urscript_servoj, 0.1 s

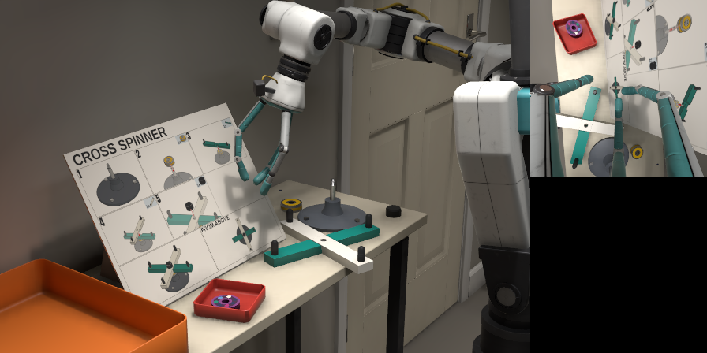R joints 104 24 -81 108 -92 81 -62, 488 107 961, 22 30 -93, 83 -55 2, 45, tips 0 -60 200, 11 6 199, -12 7 200. Torso joints 246. Base. Camera -398 1278 1476, 56 -76 -33, -81 -59 -1
servoj([1.8229, 0.4261, -1.4083, 1.8830, -1.6032, 1.4078, -1.0814])
rq_move(189)
set_thumb([0.000, -0.060, 0.200])
set_index([0.011, 0.006, 0.199])
set_middle([-0.012, 0.007, 0.200])
set_torso([0.246])
set_base([0.000, 0.000, 0.0000])

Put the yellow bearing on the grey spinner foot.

servoj([1.8229, 0.5939, -1.4065, 1.9367, -1.5975, 1.4297, -1.0576])
set_thumb([0.000, -0.061, 0.200])
set_index([0.011, 0.007, 0.199])
set_middle([-0.012, 0.006, 0.200])
set_base([0.000, 0.000, -0.0002])
